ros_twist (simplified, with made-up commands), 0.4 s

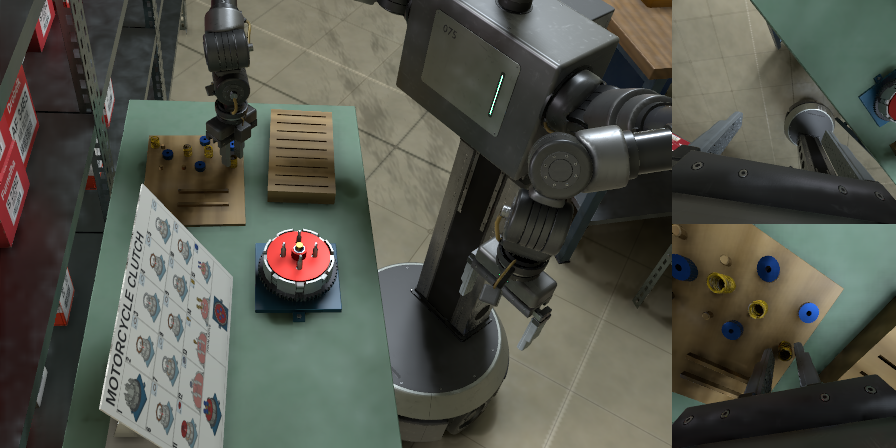R 444 -344 37, 0 0 -100, -98 -19 0, 28. L 448 390 293, 0 0 -100, 0 -100 0, 110. Camera 1080 665 1151, -47 -48 -74, -78 62 9

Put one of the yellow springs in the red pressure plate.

right_twist: {linear: {x: 0.001, y: 0.000, z: -0.007}, angular: {x: 0.00, y: 0.00, z: 0.00}}
right_gripper: {position: 0.029}
left_twist: {linear: {x: 0.000, y: 0.000, z: 0.000}, angular: {x: 0.00, y: 0.00, z: 0.00}}
left_gripper: {position: 0.110}
